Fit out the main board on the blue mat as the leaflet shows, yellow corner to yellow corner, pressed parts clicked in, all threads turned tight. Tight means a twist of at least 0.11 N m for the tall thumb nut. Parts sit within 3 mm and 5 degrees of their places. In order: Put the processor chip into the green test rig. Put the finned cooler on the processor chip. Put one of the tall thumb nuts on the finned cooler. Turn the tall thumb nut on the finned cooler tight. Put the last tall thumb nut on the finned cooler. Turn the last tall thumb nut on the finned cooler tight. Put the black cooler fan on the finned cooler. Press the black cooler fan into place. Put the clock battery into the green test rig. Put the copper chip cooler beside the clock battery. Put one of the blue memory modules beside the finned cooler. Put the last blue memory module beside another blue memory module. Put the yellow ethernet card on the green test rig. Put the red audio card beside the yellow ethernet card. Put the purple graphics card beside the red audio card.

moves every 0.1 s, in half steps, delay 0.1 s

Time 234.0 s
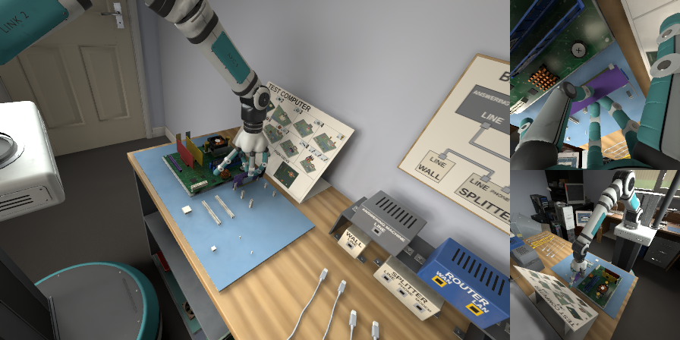C539 R519626405510599487561483423011t500486647i613464629m508511647r492511647l388464630e445500372

Rt500505500m497496500r504495500
Rt500505500m497496500r504495499
Rt500505500m496495501r505494501
Rt500501500m495495502r505495501
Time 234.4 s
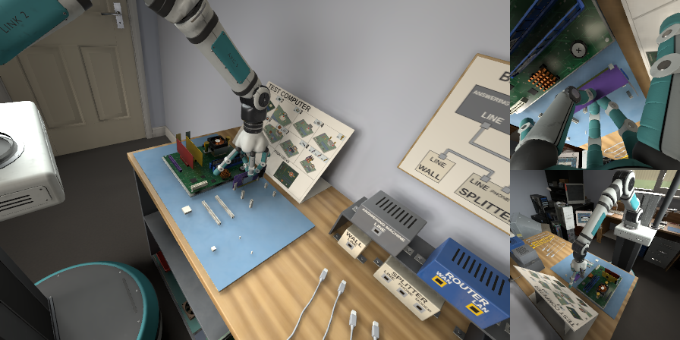C539 R519626405510599487561483423002t500491647i613464629m507507648r493507648l388464630e445500372

Rt500507495i498500502m494494494r506493494l501500501
Rt500515489i495501504m490488487r511488487l504501503
Rt500521485i494502505m486485482r514484482l506502505
Rt500519487i494502505m487486485r513485485l506502505
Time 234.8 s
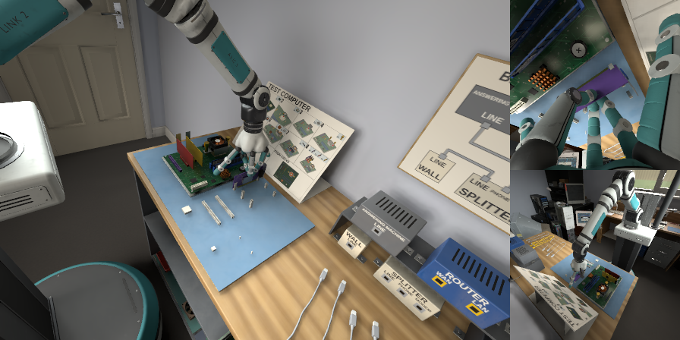C539 R519626405510599487561483423000t500493645i609464632m506505647r494505647l391465633e445500372

Ri494502505m487485486r513484486l506502505
Rt500518488i494502505l506502505
Ri494502504l506502505
Ri494502504l506502504
